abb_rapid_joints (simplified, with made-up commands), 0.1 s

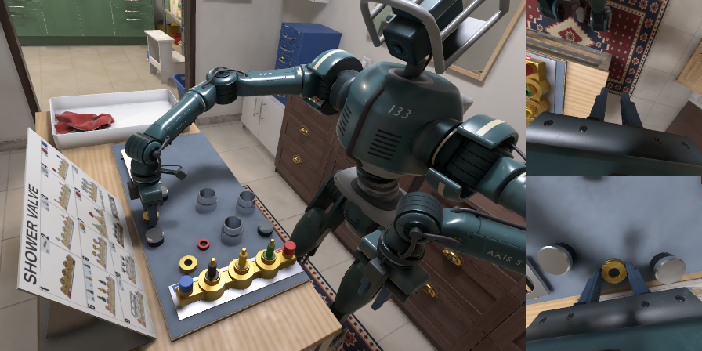R joints 83 28 -100 57 -88 75 -146, 593 -224 26, 0 1 -100, 7 100 1, 41. L joints 107 73 -107 133 93 -86 60, 325 271 143, 0 0 -100, 0 100 0, 24. Torso joints 422. Base. Camera 738 408 649, -50 -63 -59, -83 54 13
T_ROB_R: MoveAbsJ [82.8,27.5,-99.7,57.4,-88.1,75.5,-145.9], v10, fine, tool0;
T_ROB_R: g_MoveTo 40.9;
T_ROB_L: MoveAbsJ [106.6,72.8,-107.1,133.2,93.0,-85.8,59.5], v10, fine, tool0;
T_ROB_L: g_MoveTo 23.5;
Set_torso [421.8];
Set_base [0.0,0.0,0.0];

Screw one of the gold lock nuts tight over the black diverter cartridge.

T_ROB_R: MoveAbsJ [83.9,28.0,-99.4,58.5,-87.9,76.5,-146.5], v50, fine, tool0;
T_ROB_R: g_MoveTo 30.3;
T_ROB_L: MoveAbsJ [106.6,72.9,-107.1,133.3,93.0,-85.8,59.6], v10, fine, tool0;
